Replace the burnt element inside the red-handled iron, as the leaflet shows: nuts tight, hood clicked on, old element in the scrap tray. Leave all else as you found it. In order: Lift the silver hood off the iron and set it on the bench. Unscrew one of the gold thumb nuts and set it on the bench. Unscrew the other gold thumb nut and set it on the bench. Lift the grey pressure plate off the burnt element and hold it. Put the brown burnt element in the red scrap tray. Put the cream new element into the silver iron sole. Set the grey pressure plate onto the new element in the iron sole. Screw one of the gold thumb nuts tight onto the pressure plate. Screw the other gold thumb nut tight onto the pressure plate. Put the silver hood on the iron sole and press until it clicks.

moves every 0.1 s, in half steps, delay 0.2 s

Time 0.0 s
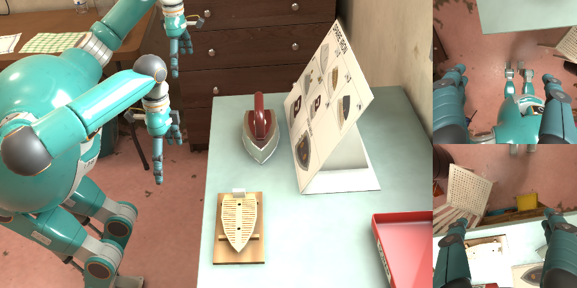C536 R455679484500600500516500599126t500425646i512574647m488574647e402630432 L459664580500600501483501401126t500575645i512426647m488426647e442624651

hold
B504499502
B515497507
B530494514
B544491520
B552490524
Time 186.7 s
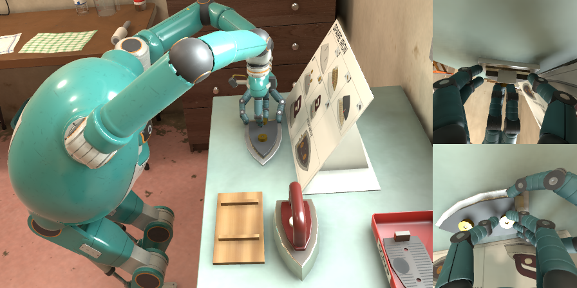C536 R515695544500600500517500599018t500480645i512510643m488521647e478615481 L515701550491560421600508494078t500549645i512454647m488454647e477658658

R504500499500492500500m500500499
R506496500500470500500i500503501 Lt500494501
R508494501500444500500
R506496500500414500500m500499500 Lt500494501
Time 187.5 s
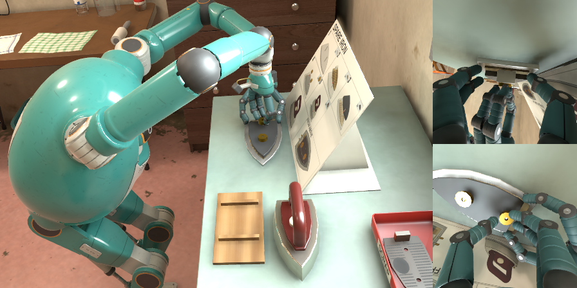C536 R516694544500600501448500585021t500480645i512515644m488521646e482620479 L515701550491560421600508495077t500548646i512453646m488454647e477658658

R501500503500386500500i500503501 Lt500494500
R501500503500386500500i500504502
R502502501500384500500 Li500501500
R500502500500386500500
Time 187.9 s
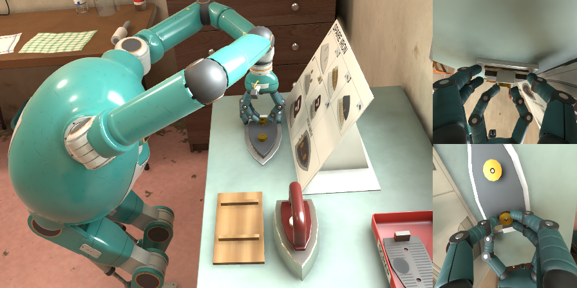C536 R516694544500600501401500516022t500479645i512517645m488521646e485625476 L515701550491560421600508495077t500547646i512453647m488454647e477658658

R499502502500386500500
R499500502500386500500i500501500e507516498
R499500502500386500500 Li500502500
R499500502500386500500
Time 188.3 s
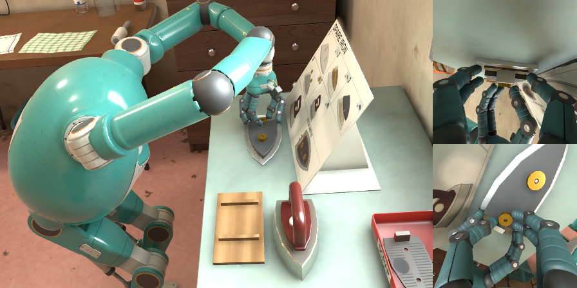C536 R516694544499600500431500428024t500479645i512519646m488521646e488632475 L515701550491560421600508495076t500547646i512453647m488454647e477658658

R500502500500386500500
R500502500500384500500
R500502500500386500500e505514498
R500502500500386500500 Li500503500
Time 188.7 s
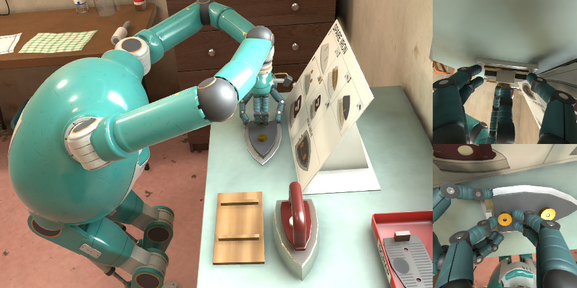C536 R516694544499600500499500400024t500479645i512520646m488521646e489636474 L515701550491560421600508495076t500547646i512453647m488454647e477658658

R500500500500386500500
R500502500500386500500
R501500498500386500500 Lt500495500
R501500498500386500500e503512497
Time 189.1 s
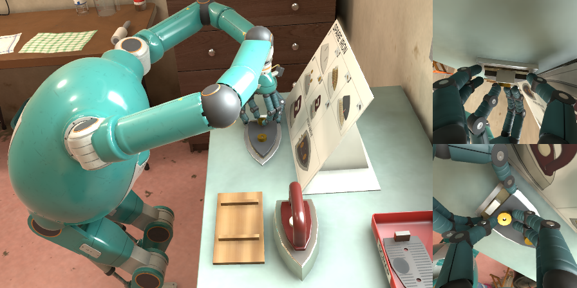C536 R515694544500600500582500443024t500479645i512520646m488521646e491641474 L515701550491560421600508495076t500547646i512453647m488454647e477658658

R501502498500386500500
R501502498500386500500 Li500504500
R503504499500386500500
R503506499498386499500
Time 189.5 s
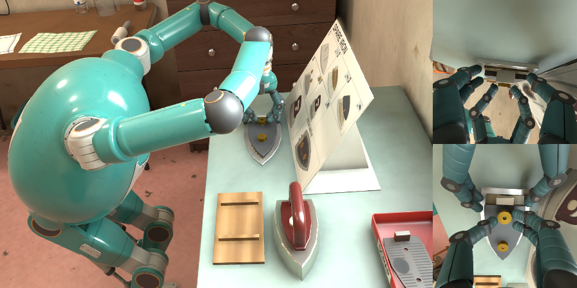C536 R515694544500600500599500515024t500479645i512520646m488521646e492643473 L515701550491560421600508495076t500547645i512453646m488454647e477658658

R503508499500400500500t500504500i500496500m500496500e503510499
R502506501499446502500
R500506500499486502500i500502501m500496501 Li500504500
R500506500500504500500t500499500m500496500 Lt500496500
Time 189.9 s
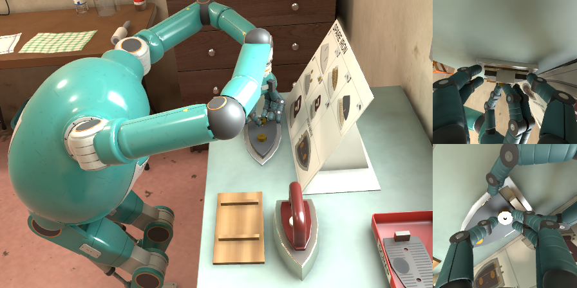C536 R516695544501600500562499579021t500481645i512519646m488519646e493647472 L515701550491560421600508495076t500547645i512453646m488454647e477658658

R500506500500522500500m500495500
R499506502500564500500m500494500 Li500504500
R499506502499600502500m500495500
R502506501499616502500t500501500i500501501m500498499 Li500504501
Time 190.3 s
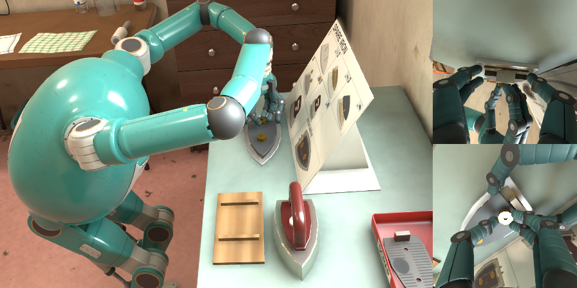C536 R515695544501600500570499572019t500481645i512518646m488514647e493647472 L515701550491560421600508495076t500547645i512454646m488454647e477658658

R501504503500618500500t500507498i500496499m500495497e495480502
R501500503500618500500t500513496i500491497m500492496 Li500505501
R503498503500616500500t500514495i500491497m500491496
R503498503500616500500 Lt500496501
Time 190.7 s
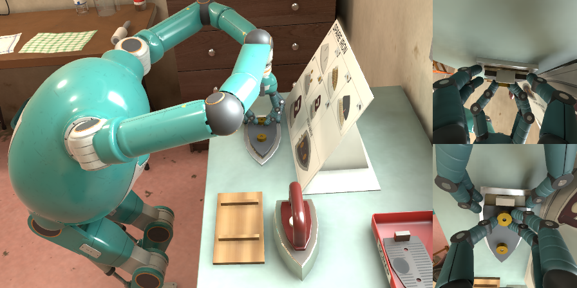C536 R515696544500600499599500484016t500481645i512517646m488512646e492643473 L515701550491560421600508495076t500547645i512454647m488454647e477658658

R506498502501616498500e493478502
R508498503501618498500 Li500504500
R508498503501618498500
R508498501501618498500
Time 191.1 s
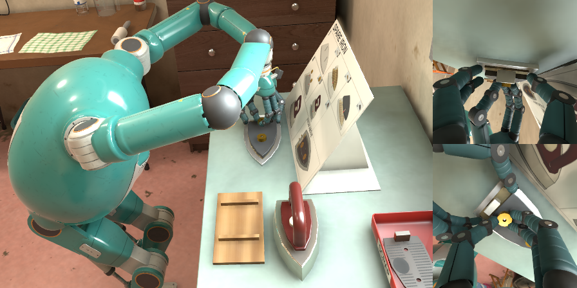C536 R515696544499600499552500414015t500481645i512516646m488511646e491640474 L515701550491560421600508495076t500548646i512454647m488454647e477658658

R511500499501616498500e492478504
R513500500500618500500e490476503
R511502498500618500500i500491497m500491496e492480504 Lt500494500
R510502495498618499500e490478503 Li500502500
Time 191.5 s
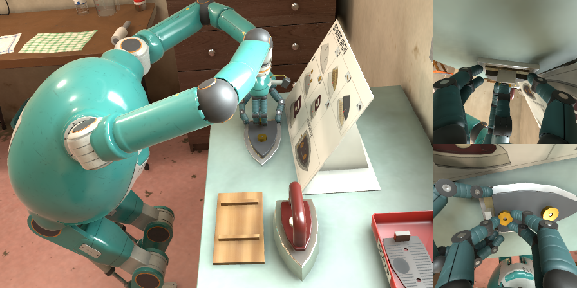C536 R515696545499600500467500406014t500484644i512518646m488512646e489635474 L515701550491560421600508495077t500548646i512455647m488454647e477658658

R509502493498618499500e490478503
R509502493498618499500e489476502
R507502492500618500500e489476502
R505500493500618500500e488474504
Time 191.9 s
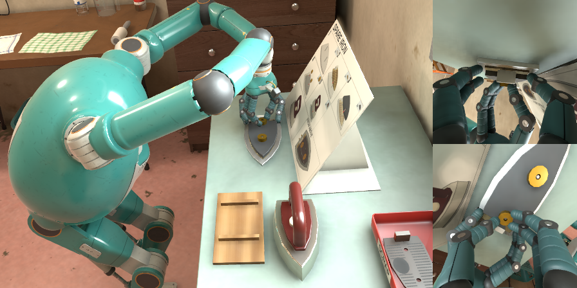C536 R516696545500600501406500465015t500483644i512518646m488513646e487631475 L515701550491560421600508495076t500548646i512454647m488454647e477658658

R505500493498618499500
R503502492497616501500 Lt500494500
R501500492499616502500 Li500502500
R501500496500616500500
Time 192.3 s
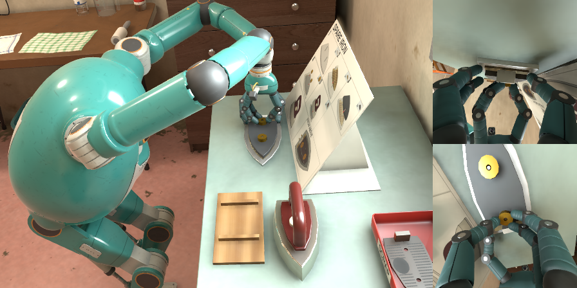C536 R516696545500600500408500540015t500483644i512518646m488513646e485627476 L515701550491560421600508495076t500547646i512454647m488454647e477658658

R502500501501618498500e482468515
R508502503503620499500t500509496i500499499m500487496 Lt500494499
R512502502503606499500t500505498i500501500m500491498
R511500499501566498500t500501500m500497500
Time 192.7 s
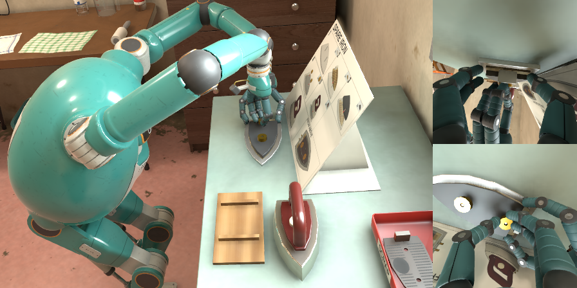C536 R515696544500600500481500598012t500484644i512509643m488517647e481619479 L515701550491560421600508495076t500548645i512456646m488454647e477658657

R509502499501526498500t500499500i500502501m500500499 Li500500501
Rt500497500i500504501m500501499 Li500499501
R508502496501502498500m500501499 Lt500493501
Rm500501500
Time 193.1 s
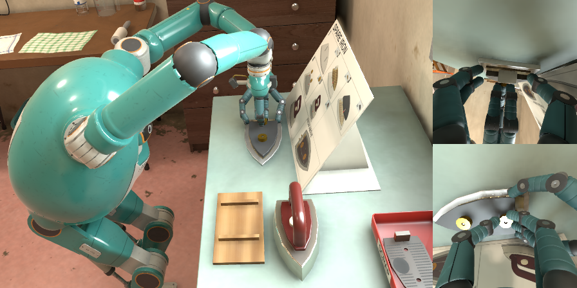C536 R515696544500600500510500599015t500483644i512511644m488519647e480618481 L515701550491560421599508495075t500547645i512456646m488454647e477658657

Ri500502501 Li500498500
Rt500501500i500502500
hold
R504500499500490500500
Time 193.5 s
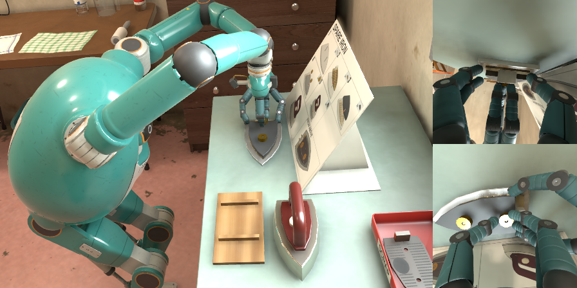C536 R515695544501600500511500599019t500481644i512514644m488520647e480617480 L515701550491560421600508495075t500547645i512455647m488454647e477658658

R506496500500468500500 Li500498500
R506494500500442500500i500501501 Lt500495500
R504496499500412500500
R502498501500394500500m500501500
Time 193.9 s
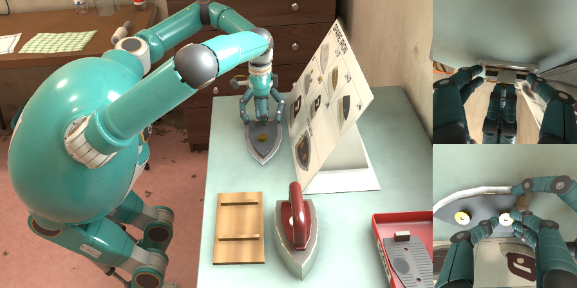C536 R516695544501600501488500599019t500482644i512516644m488520647e481619479 L515701550491560421600508495075t500546645i512454646m488454647e477658658

R502500501498388499500t500499501i500501501e511522491
R502502501498386499500t500498501i500503501 Lt500496501
R501500503500386500500t500497501i500503501
R502500501500386500500i500503501 Lt500497501
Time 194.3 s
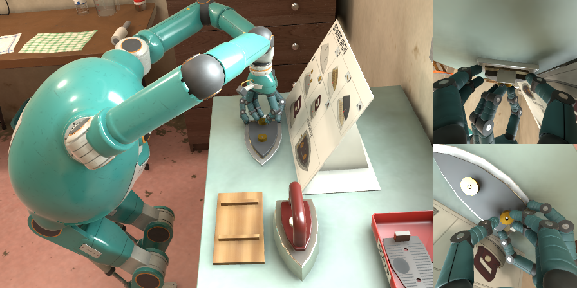C536 R516694544500600500419500558021t500481645i512517645m488521647e484624477 L515701550491560421600508495075t500546645i512454646m488454647e477658658

R502502501500386500500 Lt500497500
R501502503500388500500e510518497
R501502503500388500500
R499500502498386499500 Lt500498500
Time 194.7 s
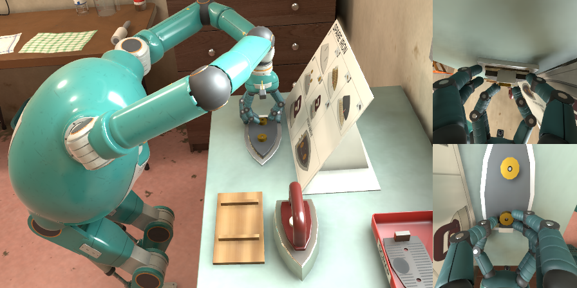C536 R516694544500600501401500488024t500479645i512519646m488521647e486629475 L515701550491560421600508495075t500546646i512454646m488454647e477658658

R500502500498384499500i500501500 Li500499501
R500502500500384500500
R500502500500386500500
R500500500500388500500e505514498 Lt500499500
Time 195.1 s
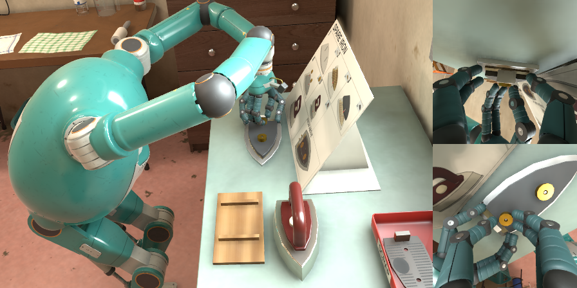C536 R516694544500600500445500417024t500479645i512520646m488521647e488634475 L515701550491560421600508495075t500546645i512454647m488454647e477658658

R500500500499386502500
R500500500500386500500 Li500499500
R500502500500386500500
R500502500500386500500
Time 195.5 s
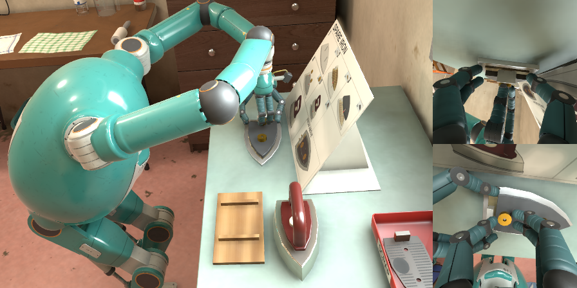C536 R516694544499600500526500404025t500479645i512520646m488521647e490638474 L515701550491560421600508495075t500546645i512454647m488454647e477658658

R501502498500386500500e504512499 Lt500500501
R501500498500386500500
R501500498500386500500
R501502498498386499500
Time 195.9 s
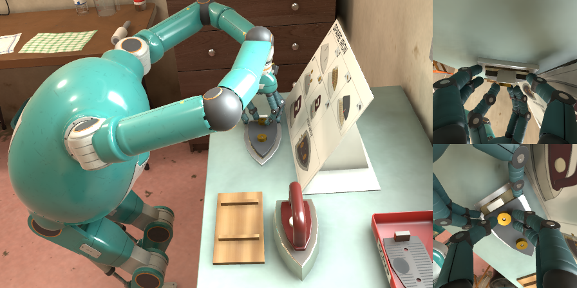C536 R516694544500600500594500467025t500479645i512520646m488521647e492642473 L515701550491560421600508495075t500546646i512454647m488454647e477658658

R501502498500386500500
R503504499499386502500e503512499
R503506499500386500500 Lt500501500i500498499
R503508499500404500500t500505500i500496500m500494499
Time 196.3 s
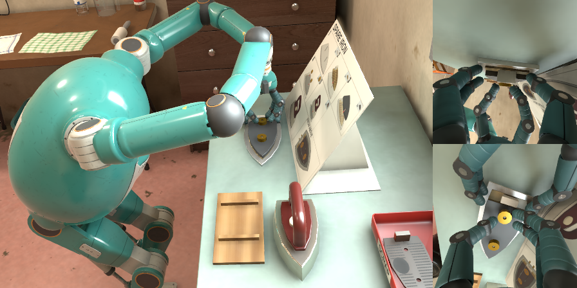C536 R516694544500600500592500540025t500479645i512520646m488521647e492646473 L515701550491560421600508495075t500546646i512454647m488454647e477658658

R503508499500450500500m500494500
R502506501498490499500t500505500i500501501m500494500
R500506500497506501500t500499500m500495500
R500506500499526502500m500494500 Li500500501
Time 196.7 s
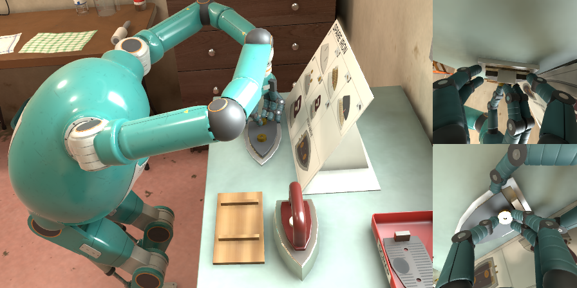C536 R516695544501600500558499581019t500482646i512518646m488516647e493648472 L515701550491560421600508495076t500547645i512453646m488454647e477658658

R499506502500568500500t500499500m500494500
R501506503500602500500t500503499i500500501m500498499e497484503 Li500501501
R502506501500616500500t500509497i500497499m500495497
R502504501500618500500t500514495i500493498m500491496 Lt500501500i500502500
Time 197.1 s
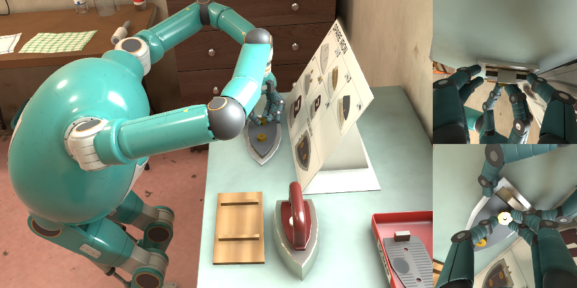C536 R516695544501600500582499557018t500480646i512517646m488513648e493647473 L514701550491560421600508494077t500547645i512452647m488454647e477658658

R501502503500618500500t500516494i500491497m500490496
R503502503500620500500e495482502 Li500503500
R505502504502618501500m500490496
R507502505503618499500 Lt500500501
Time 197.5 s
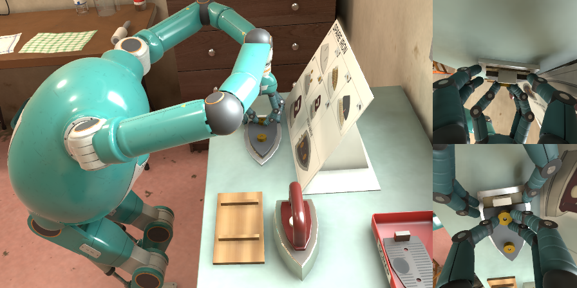C536 R515696544500600499593500463015t500482645i512517646m488512646e492643473 L514701550491560421600508494077t500548645i512453646m488454647e477658658

R508502503501618498500
R508502503500618500500e494478506
R510502501500618500500e492478504
R511502499501618498500e493480502 Lt500499501
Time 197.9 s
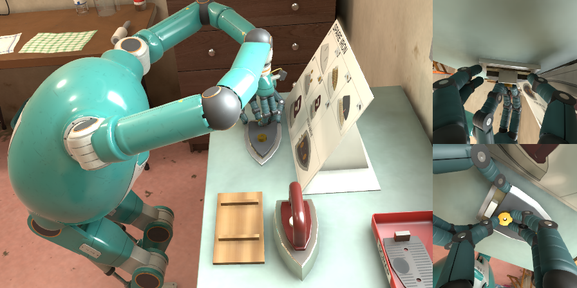C536 R515696544499600500542500409015t500482645i512517646m488512646e491641473 L514701550491560421600508494077t500548645i512454646m488454647e477658658

R511502499501620498500e493480502
R510502497500620500500e492478504 Li500502501
R510504497498620499500e490478503 Lt500498500
R508504494498620499500t500512495i500490496m500488495e492478506
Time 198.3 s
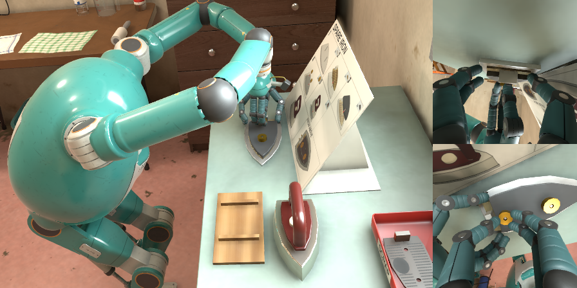C536 R515695545499600501448500414014t500484645i512517646m488513647e489635474 L514701550491560421600507494077t500548646i512454647m488454647e477658658

R508502494500620500500e490478503 Lt500498500
R506502494500618500500e490478503 Li500502500
R505502493500618500500e490476505
R505502493499618502500e487474506 Lt500497500
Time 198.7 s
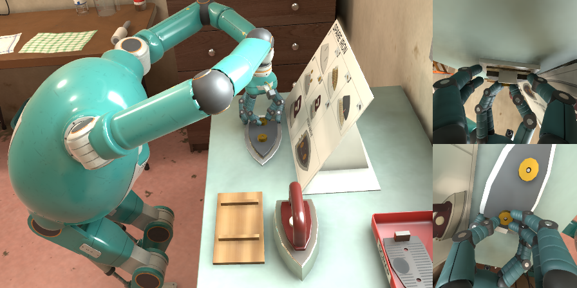C536 R516696545500600501403500475015t500484645i512517646m488513647e488632475 L515701550491560421600508494077t500548646i512454647m488454647e477658658

R503502492499620502500 Li500503499
R502502494497620501500
R501502498500618500500
R501504498500616500500i500492497m500489496
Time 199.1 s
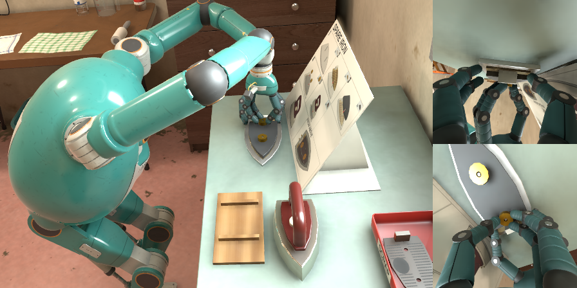C536 R516696544500600501419500558014t500484645i512516645m488514647e485626476 L515701550491560421600508494077t500548645i512454647m488454647e477658658

R501504498500618500500t500510496i500494498m500491497e482470515
R500502500500600500500t500506498i500497499m500494498
R500502500500558500500t500501500i500499500m500499500
R500502500499522502500t500499500i500501500m500501500 Lt500497501
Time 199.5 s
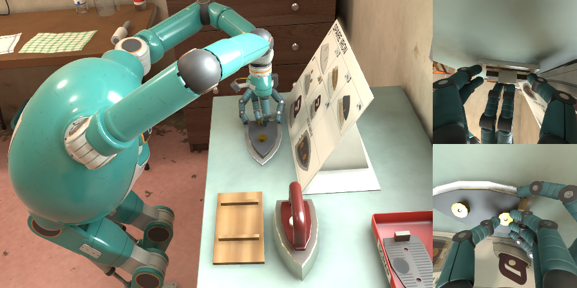C536 R516696544501600500499500600014t500484645i512516645m488514647e481619479 L515701550491560421600508494077t500548645i512454646m488454647e477658658

Rt500498500i500502500m500502500 Lt500496501i500503501
R502502501500500500500t500497500i500503500m500502499
Li500504501
hold
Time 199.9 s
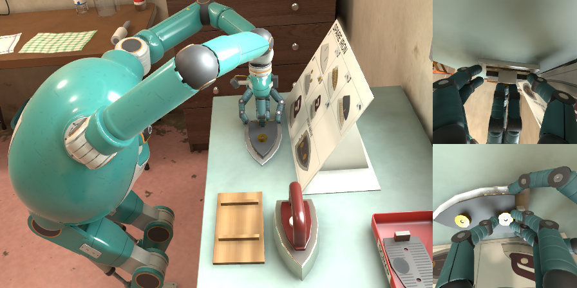C536 R516696544500600500508500600020t500480645i512519646m488516647e481619480 L515701550491560421600507494077t500547646i512453647m488454647e477658658

R502500501500492500500t500500499 Li500504500
R502494501500470500500
R503492499500442500500t500501500 Lt500497500
R503496499500414500500t500500501i500500501m500504500
R502500501500394500500t500499501 Li500504500
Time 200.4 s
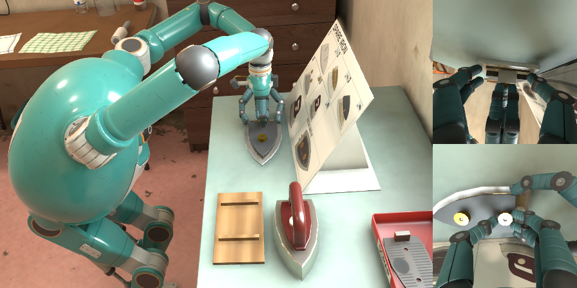C536 R516695544501600500493500600021t500480644i512519645m488517646e482620479 L515701550491560421600508494076t500547646i512454647m488454647e477658658

R504500501500388500500 Lt500496500
R504500501500386500500t500499500i500501500
R502502501500386500500e511520493
R502502501500386500500
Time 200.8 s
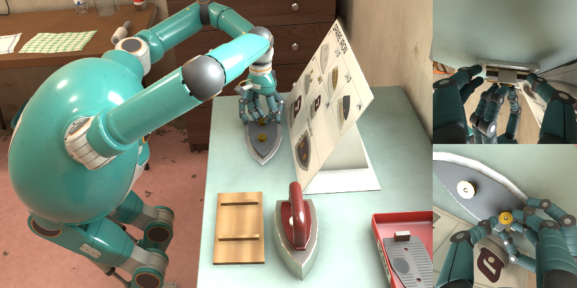C536 R516694544501600501432500573023t500480645i512520646m488520646e484625477 L515701550491560421600508494076t500547646i512454647m488454647e477658658

R501500503500388500500
R502502501498386499500
R502502501498386499500 Li500505500
R501502503500386500500
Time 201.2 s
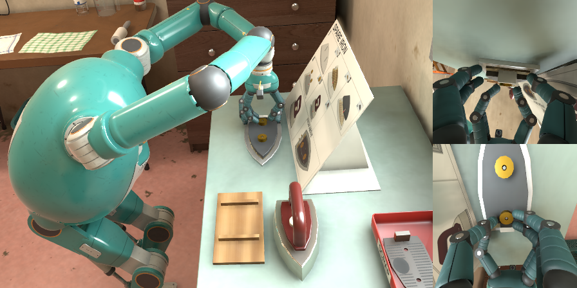C536 R516694544500600501401500486024t500479645i512521646m488520646e487631475 L515701550491560421600508494076t500547645i512453647m488454647e477658658

R499502502500386500500e507516498
R500500500500386500500
R500500500499386502500
R502502501500388500500
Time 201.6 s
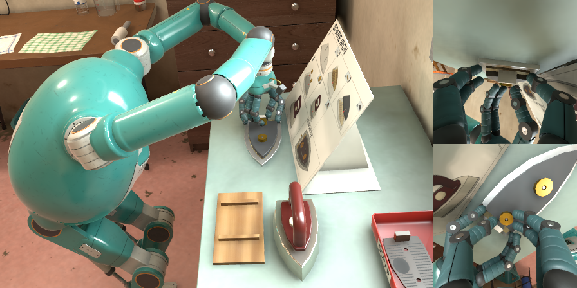C536 R516694544500600500437500422024t500479645i512521646m488520646e489634474 L515701550491560421600508494076t500547645i512454647m488454647e477658658

R500502500500386500500
R500500500500386500500e504512499 Li500505499
R500502500500386500500
R500502500500388500500
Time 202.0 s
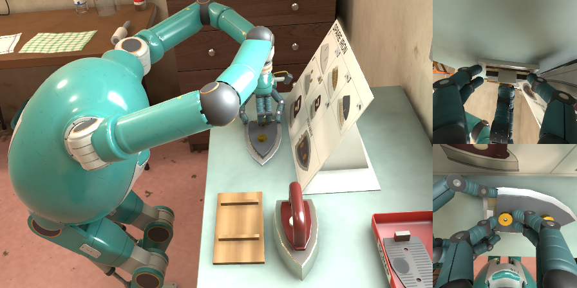C536 R516694544499600500528500404024t500479645i512521646m488520646e491640474 L515701550491560421600508494076t500547645i512454647m488454647e477658658

R501502498500386500500 Li500504500
R501500498500386500500
R501502498498386499500e503510499
R500502500500386500500 Li500503501
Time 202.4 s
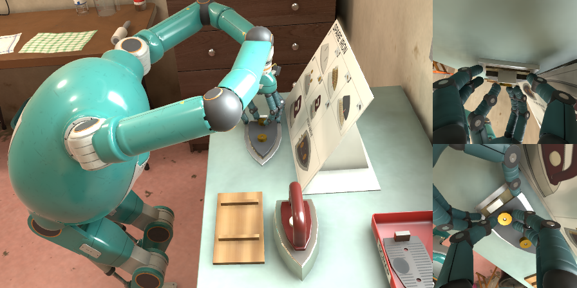C536 R516694544500600500591500457024t500479645i512521646m488520646e492644473 L515701550491560421600508494075t500547645i512455646m488454647e477658658

R503502499500386500500
R503504497500388500500
R503506499500386500500 Li500503501
R502508501498406499500t500505500i500496500m500496500
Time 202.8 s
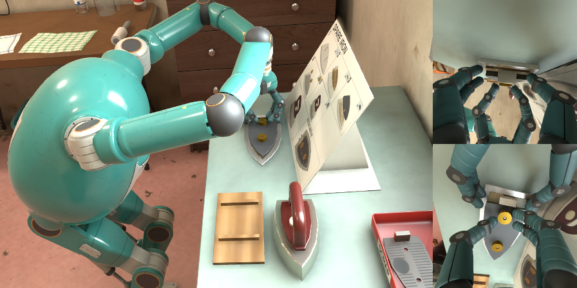C536 R516695544501600500591500540024t500479645i512521646m488520646e493647473 L515701550491560421600508494075t500547645i512455646m488454647e477658658

R502508501497452501500 Li500502501
R502506501499490502500t500505500i500502501m500496500
R500506500500504500500t500499500m500496500 Lt500497500i500502500
R500506500500524500500m500496501e498492499
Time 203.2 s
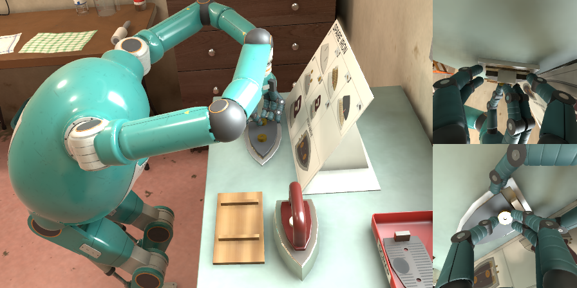C536 R516695544501600500559500581019t500481646i512517646m488518646e493649473 L515701550491560421600508494075t500547645i512455647m488454647e477658658

R501506503500566500500m500496500
R501504503500600500500m500495500 Lt500498501
R502504501500612500500t500504499i500501501m500497499
R502504501500614500500t500512496i500495499m500492497e497484503 Li500501500
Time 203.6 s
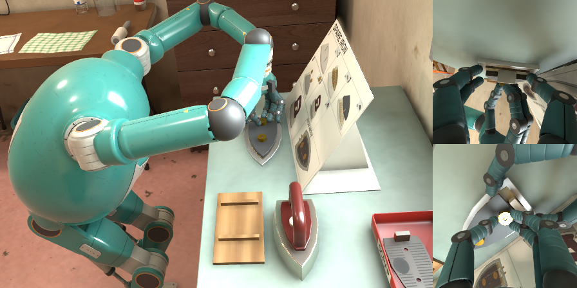C536 R516695544501600500581499559018t500480646i512517645m488514647e493647473 L515701550491560421600508494075t500547645i512455647m488454647e477658658

R501502503500612500500t500516494i500490497m500489495
R503502503502612501500t500517493i500490497m500488495
R505502504502612501500t500518492i500489496m500486494
R506502502500612500500t500520491i500488495m500485493e493478502
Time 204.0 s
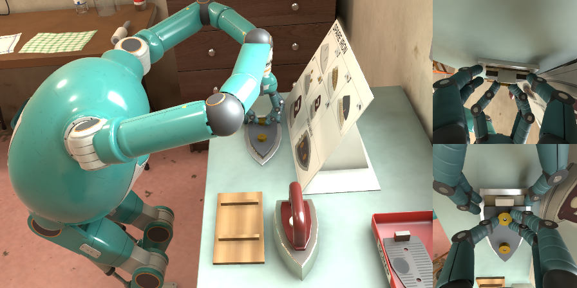C536 R515696544500600499598500478016t500482645i512516646m488513647e492644473 L515701550491560421600508495075t500547646i512455647m488454647e477658658

R506502502500614500500 Lt500498500
R508500503501612498500
R508500503501612498500
R508502501501612498500 Li500500501
